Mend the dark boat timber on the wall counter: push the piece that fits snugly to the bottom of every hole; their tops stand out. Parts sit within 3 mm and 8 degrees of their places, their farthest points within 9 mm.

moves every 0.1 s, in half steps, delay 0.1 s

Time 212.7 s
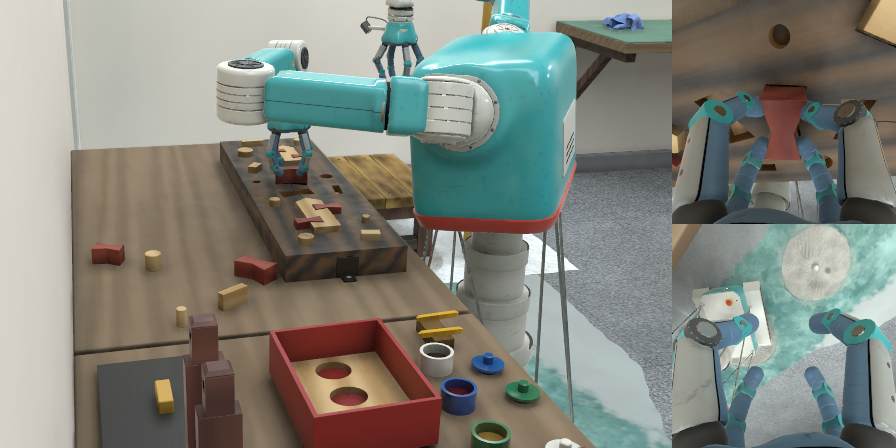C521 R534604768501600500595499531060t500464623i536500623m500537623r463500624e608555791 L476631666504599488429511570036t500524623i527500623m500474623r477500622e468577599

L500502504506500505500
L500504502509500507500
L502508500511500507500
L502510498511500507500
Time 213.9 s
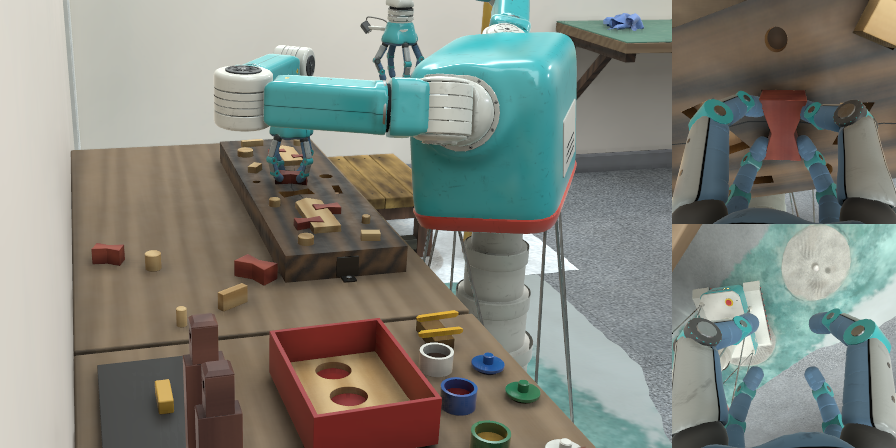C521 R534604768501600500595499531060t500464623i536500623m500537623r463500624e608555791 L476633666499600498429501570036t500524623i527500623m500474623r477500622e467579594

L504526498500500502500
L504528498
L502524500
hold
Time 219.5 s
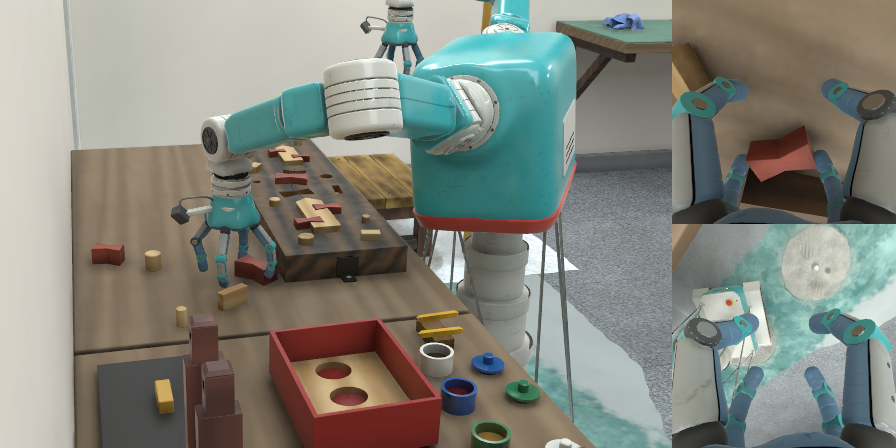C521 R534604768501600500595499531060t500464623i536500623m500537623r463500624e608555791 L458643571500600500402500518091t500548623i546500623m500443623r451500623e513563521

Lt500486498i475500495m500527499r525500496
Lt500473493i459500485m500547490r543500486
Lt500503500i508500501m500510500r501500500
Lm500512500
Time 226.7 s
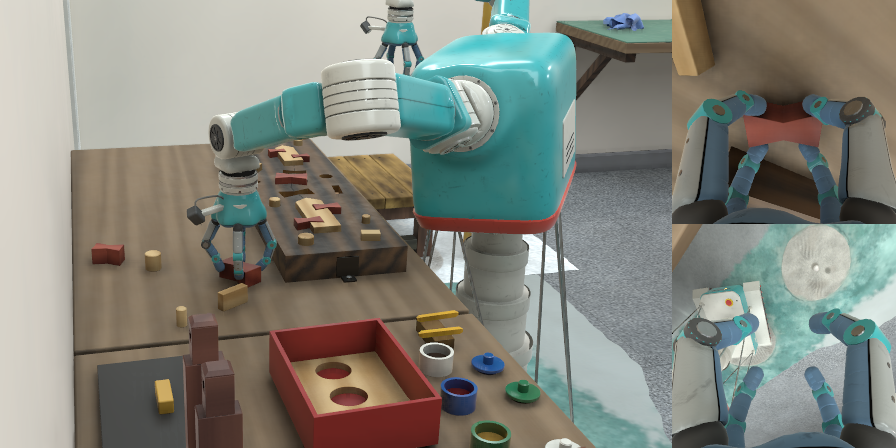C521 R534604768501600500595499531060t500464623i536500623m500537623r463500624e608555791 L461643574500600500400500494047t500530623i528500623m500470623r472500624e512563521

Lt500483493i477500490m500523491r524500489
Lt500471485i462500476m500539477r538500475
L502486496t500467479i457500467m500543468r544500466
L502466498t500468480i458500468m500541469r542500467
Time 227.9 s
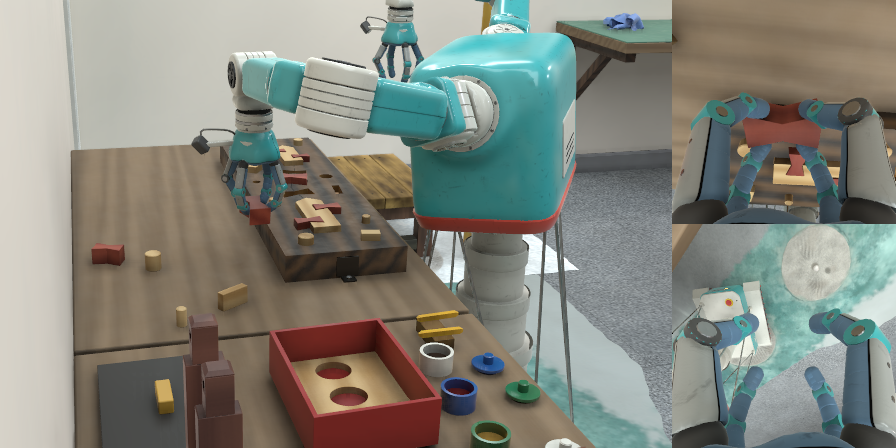C521 R534604768501600500595499531060t500464623i536500623m500537623r463500624e608555791 L466623596500600500414500552038t500526622i525500622m500475622r475500622e501565527

L526500587500566500500e398542579
L526500587500564500500
L526500587502566500500
L524500585502566498500
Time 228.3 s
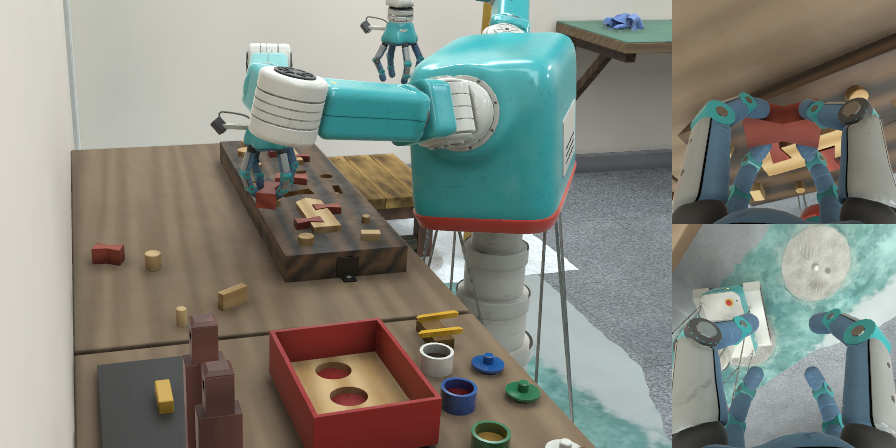C521 R534604768501600500595499531060t500464623i536500623m500537623r463500624e608555791 L471623615500600500449500586038t500526622i525500622m500475622r475500622e485570541

L526500587500566498500
L526500587500564500500
L526500587502566500500
L526500587502566500500
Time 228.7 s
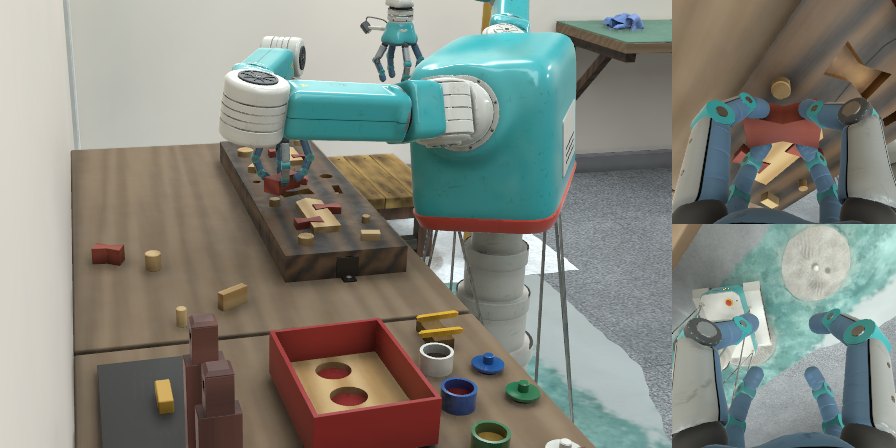C521 R534604768501600500595499531060t500464623i536500623m500537623r463500624e608555791 L476623634501600500496500600038t500526622i525500622m500475622r475500622e473574560

L525502577502558500500e469522594
L522504562500546500500e479518576
L516508542500532500500e487520555
L512510527502520500500e492520537
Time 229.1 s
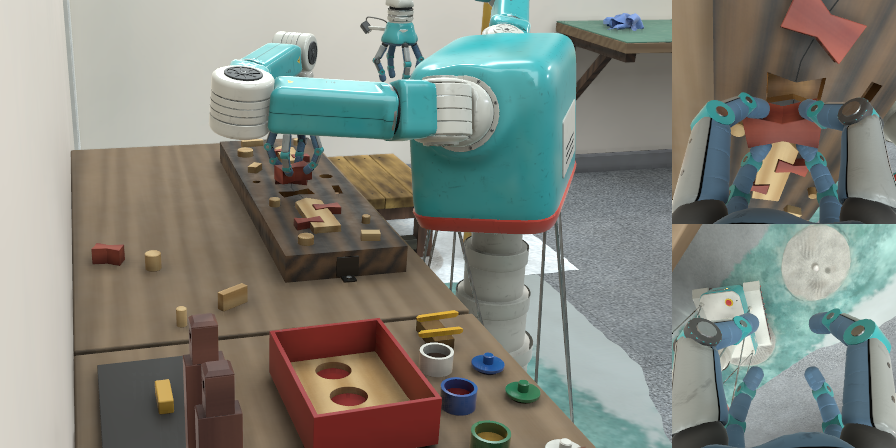C521 R534604768501600500595499531060t500464623i536500623m500537623r463500624e608555791 L479624647500600499531500595038t500526622i525500622m500475622r475500622e468576576

L507506513502510500500
hold
L504500500
hold
hold
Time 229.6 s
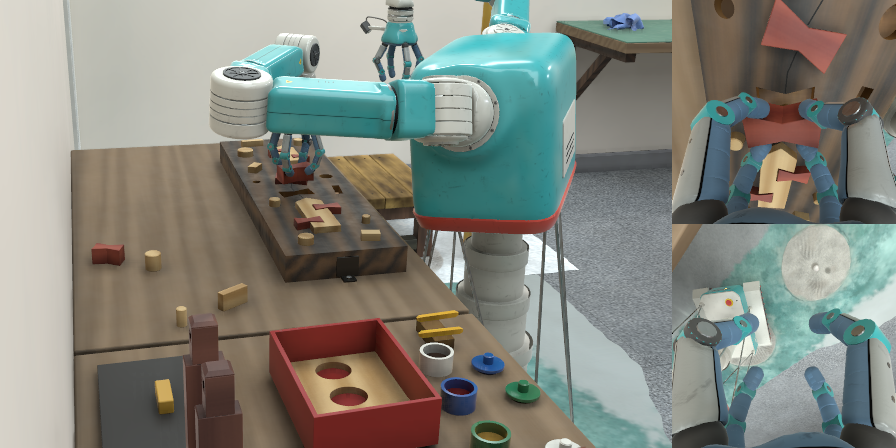C521 R534604768501600500595499531060t500464623i536500623m500537623r463500624e608555791 L479625649500600500535500594038t500526622i525500622m500475622r475500622e468576577

hold
hold
L506498503
hold
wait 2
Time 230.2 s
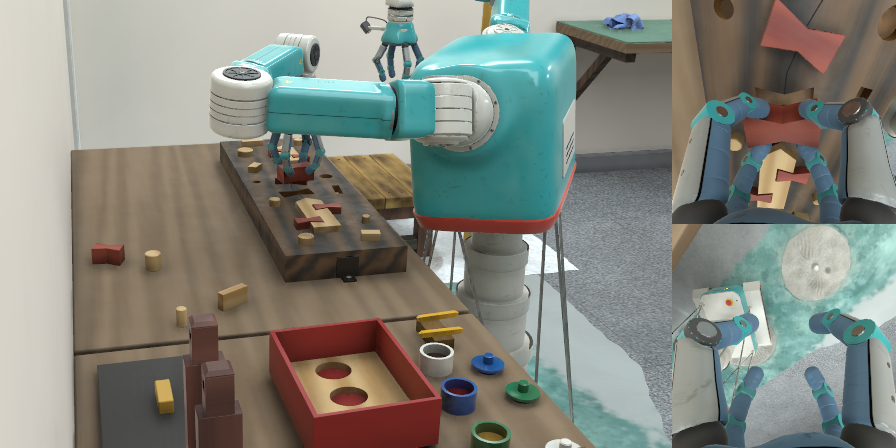C521 R534604768501600500595499531060t500464623i536500623m500537623r463500624e608555791 L480625649500600500535500594038t500526622i525500622m500475622r475500622e468576577

L506518503491502491500
L508534503484502482500
L508534503487502487500
L506522501
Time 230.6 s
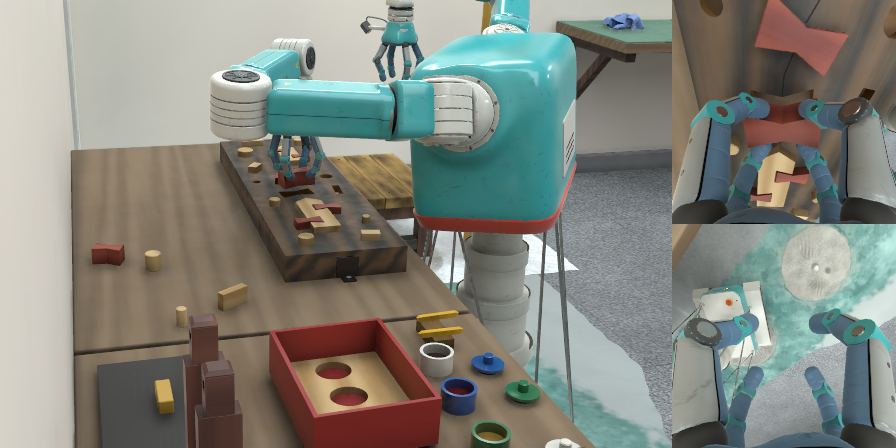C521 R534604768501600500595499531060t500464623i536500623m500537623r463500624e608555791 L480629650508599493536504593038t500526622i525500622m500475622r475500622e467580581

L502510500
L498504502
L498502504502500502500
L500502502504500504500
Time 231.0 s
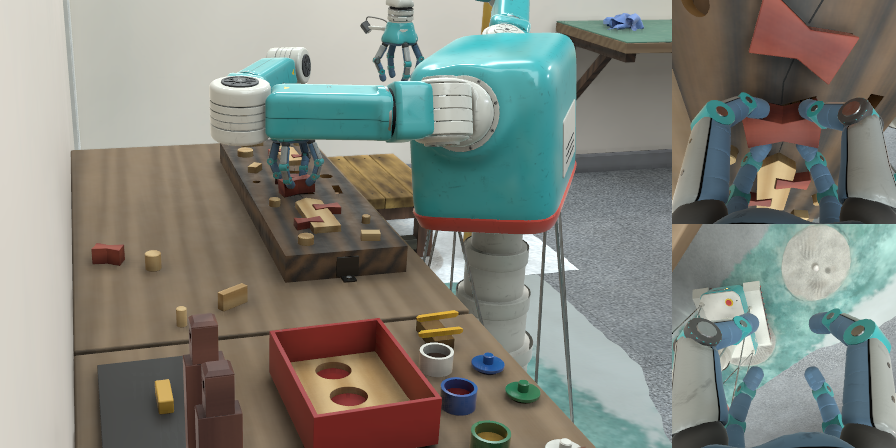C521 R534604768501600500595499531060t500464623i536500623m500537623r463500624e608555791 L480632650509599492537504593038t500526622i525500622m500475622r475500622e467580581

L502504500505500509500
L502508500507500511500
L504510500507500511500
L504514500507498509500
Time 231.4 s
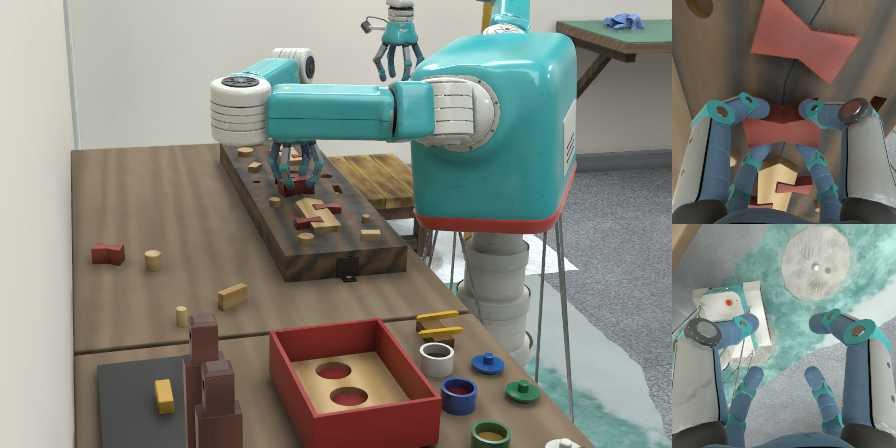C521 R534604768501600500595499531060t500464623i536500623m500537623r463500624e608555791 L480632650503600495537503593038t500526622i525500622m500475622r475500622e468580580

L506516501
L506516501502500502500
L506512501
hold
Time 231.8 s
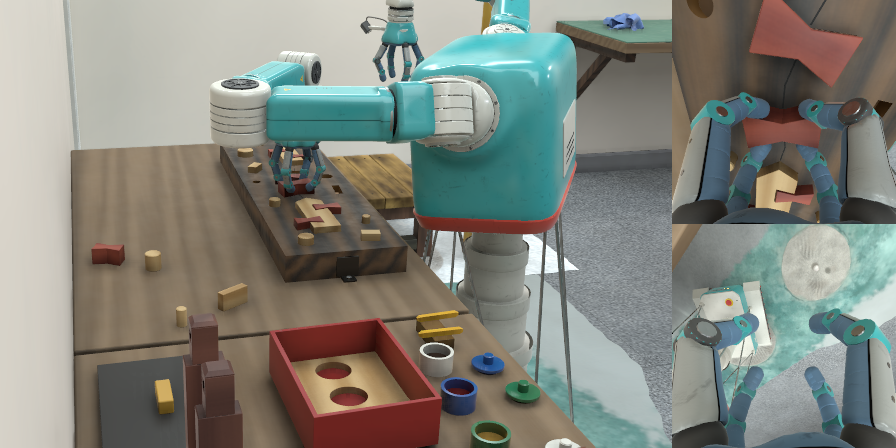C521 R534604768501600500595499531060t500464623i536500623m500537624r463500624e608555791 L480634649499600497537503593038t500526622i525500622m500475622r475500622e468581579

hold
hold
L504516500
L504524498
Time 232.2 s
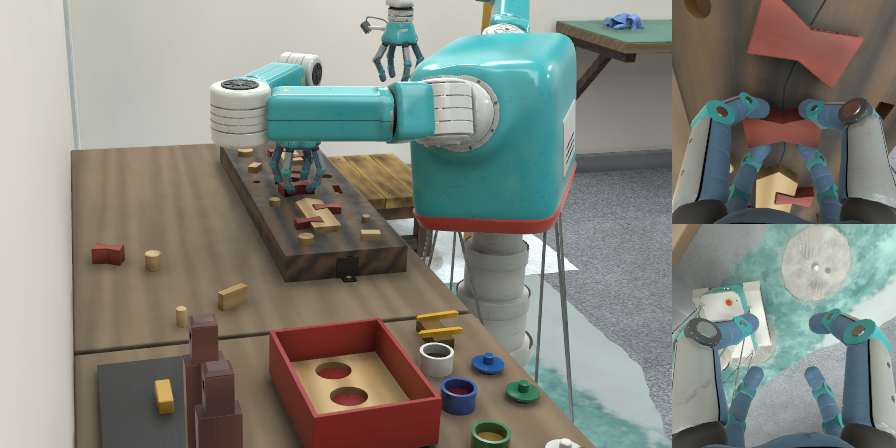C521 R534604768501600500595499531060t500464623i536500623m500537623r463500624e608555791 L480635650499600497537503593038t500526622i525500622m500475622r475500622e468582579

L504522498
L504522500
hold
L504522500500498498500
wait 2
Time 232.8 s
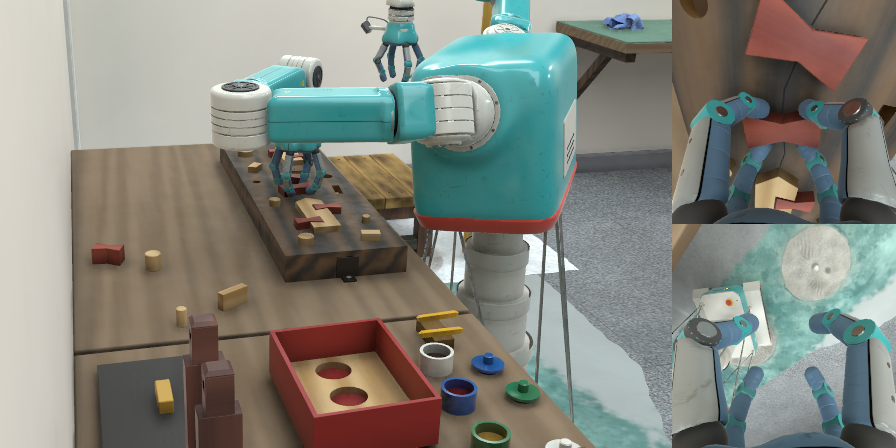C521 R534604768501600500595499531060t500464623i536500623m500537623r463500624e608555791 L480635650499600498537502593038t500526621i525500622m500474622r475500622e468582579

L504512498t500472484i461500473m500538474r539500472
L504502498t500486494i478500489m500522490r523500489
L506500499t500504500i501500499m500498499r498500499
Lt500511502i511500501m500489501r489500501
Lt500511502i513500501m500487501r487500501
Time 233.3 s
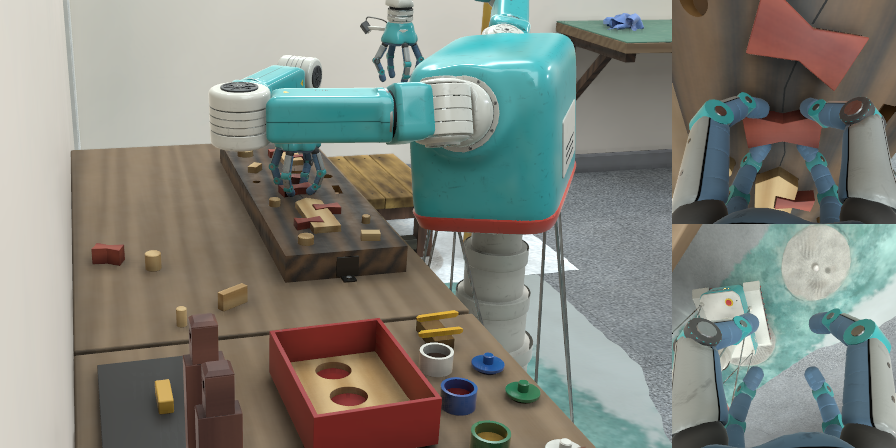C521 R534604768501600500595499531060t500464623i536500623m500537623r463500624e608555791 L480635649499600498536502593044t500529622i528500622m500472622r472500622e468582579

L506498501t500511502i513500502m500488502r487500501
L504490500t500509501i510500501m500495501r494500500
L504480500m500499500r499500500
L504476500t500499500i500500499m500502500r502500500
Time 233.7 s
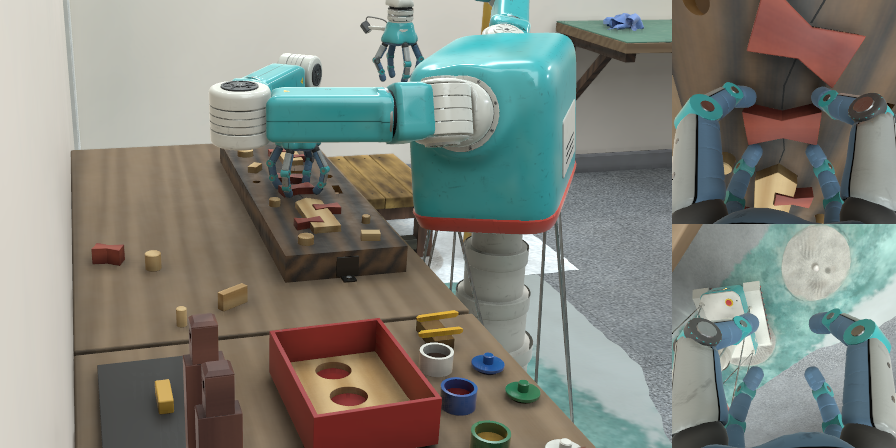C521 R534604768501600500595499531060t500464623i536500623m500537623r463500624e608555791 L480633649500600498536502593065t500540623i541500624m500462623r461500623e468581579

L504478500t500497500i496500500
Lt500496500i496500500
L504496500i497500500
hold
